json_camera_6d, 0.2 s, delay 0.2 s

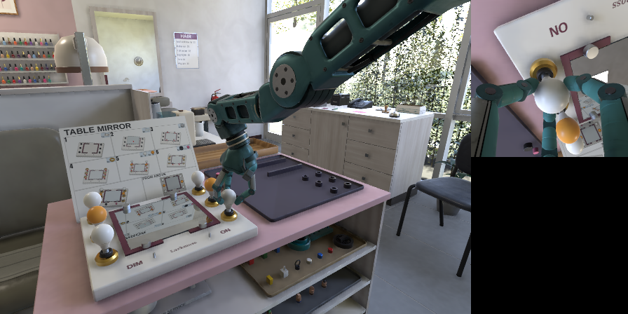R -17 112 748, -23 90 38, -93 -31 19, 36, tips 0 -24 151, 25 15 152, -22 13 152. Base. Camera 427, -2 -95 -30
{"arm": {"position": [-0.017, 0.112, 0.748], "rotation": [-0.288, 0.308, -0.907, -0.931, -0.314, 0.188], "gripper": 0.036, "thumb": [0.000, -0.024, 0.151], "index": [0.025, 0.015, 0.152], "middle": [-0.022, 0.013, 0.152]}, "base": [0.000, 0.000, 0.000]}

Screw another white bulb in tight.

{"arm": {"position": [-0.021, 0.113, 0.747], "rotation": [-0.942, 0.115, -0.316, -0.328, -0.520, 0.788], "gripper": 0.022, "thumb": [0.000, -0.013, 0.147], "index": [0.008, 0.006, 0.145], "middle": [-0.005, 0.003, 0.144]}, "base": [0.000, 0.000, 0.000]}
